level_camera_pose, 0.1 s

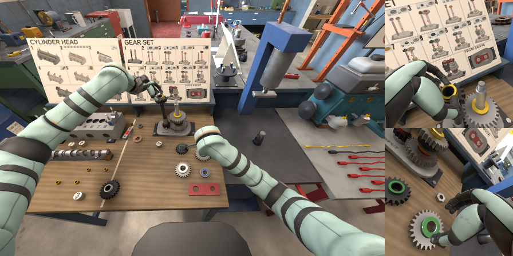R 52 477 313, 0 100 0, 15 0 99, 52, tips 13 7 105, 20 72 105, 6 72 105. L -133 335 474, 55 84 1, 2 0 -100, 13, tips 15 -21 91, 15 -56 92, 5 -38 53. Base. Head -1 41. Camera 547, 0 75 66, 100 0 0
R513619328500600500515500599052t500500500i500500500m500500500 L467584368555584501502500400013t500500500i500500500m500500500 B500500500 E500500

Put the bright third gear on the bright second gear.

Ri500499500 L467585368555584501502500400000t501487494i502515492
